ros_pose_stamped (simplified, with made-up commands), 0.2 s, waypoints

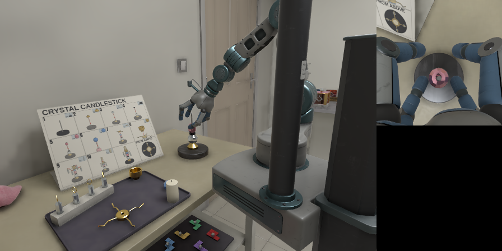R 514 29 162, 55 31 -78, -13 -89 -44, 62, tips 0 -41 157, 39 0 157, 0 40 157, -40 0 157. Base. Camera -323 558 421, 82 -51 -28, -54 -84 -4
pose: {position: {x: 0.5140, y: 0.0293, z: 0.1620}, orientation: {x: -0.935, y: 0.125, z: -0.265, w: 0.200}}
gripper: {position: 0.0623}
thumb: {thumb_x: 0.0000, thumb_y: -0.0409, thumb_z: 0.1572}
index: {index_x: 0.0393, index_y: 0.0000, index_z: 0.1570}
middle: {middle_x: 0.0000, middle_y: 0.0404, middle_z: 0.1569}
ring: {ring_x: -0.0402, ring_y: 0.0000, ring_z: 0.1571}
base: {forward: 0.0000, left: 0.0000, turn_left: 0.000}

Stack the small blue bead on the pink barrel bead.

pose: {position: {x: 0.4864, y: 0.0156, z: 0.1870}, orientation: {x: -0.946, y: 0.084, z: -0.251, w: 0.188}}
gripper: {position: 0.0648}
thumb: {thumb_x: 0.0000, thumb_y: -0.0418, thumb_z: 0.1577}
index: {index_x: 0.0420, index_y: 0.0000, index_z: 0.1577}
middle: {middle_x: 0.0000, middle_y: 0.0418, middle_z: 0.1574}
ring: {ring_x: -0.0417, ring_y: 0.0000, ring_z: 0.1574}
base: {forward: 0.0001, left: 0.0000, turn_left: 0.000}
